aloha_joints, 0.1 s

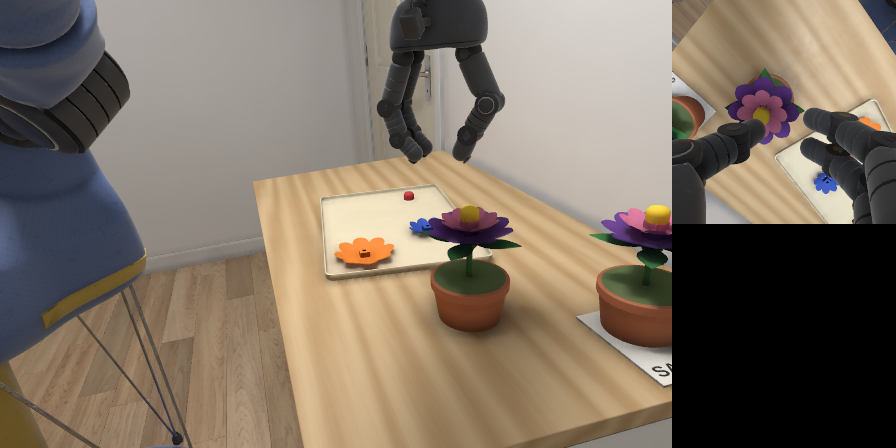R joints 34 135 -33 132 -71 32 20, 310 -651 252, -1 0 -100, -3 100 0, 33, tips 0 -29 177, 15 27 178, -15 27 178. Torso joints 558. Camera -221 -896 400, 72 57 -39, 58 -80 -11
[0.596, 2.358, -0.578, 2.305, -1.241, 0.558, 0.345, 0.22, 0.000, -0.029, 0.177, 0.015, 0.027, 0.178, -0.015, 0.027, 0.178, 0.558]

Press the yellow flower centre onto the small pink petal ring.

[0.617, 2.386, -0.546, 2.343, -1.251, 0.606, 0.370, 0.50, 0.000, -0.051, 0.177, 0.015, 0.050, 0.178, -0.015, 0.050, 0.178, 0.558]
